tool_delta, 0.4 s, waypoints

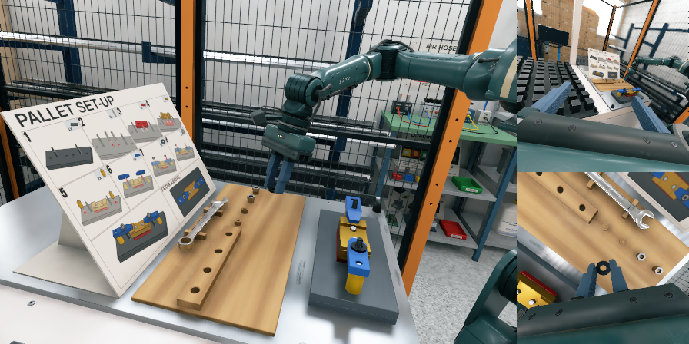R 59 283 651, -20 97 -14, -62 -1 79, 24. L 370 89 -32, -71 7 70, 70 -3 72, 110. Base. Camera 376, 3 37 93, 100 -8 0

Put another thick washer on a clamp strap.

R444403459517500441490 B500500500
